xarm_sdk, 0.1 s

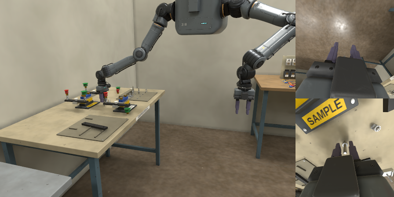R 283 -682 43, 1 1 -100, -100 -2 -1, 28. L 301 370 137, 0 0 -100, 30 -96 0, 41. Base. Camera 1493 581 544, -79 -54 -28, -56 83 -3
right.set_servo_cartesian([283.0, -681.7, 43.0, -179.6, 0.6, -89.1])
right.set_gripper_position(253)
left.set_servo_cartesian([300.7, 370.5, 137.1, 180.0, -0.2, 17.2])
left.set_gripper_position(372)
base.move(0.0, 0.0, 0.0)

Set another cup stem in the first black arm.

right.set_servo_cartesian([283.0, -681.6, 43.0, -179.6, 0.6, -89.1])
right.set_gripper_position(25)
left.set_servo_cartesian([300.7, 370.6, 137.0, 180.0, -0.2, 17.2])
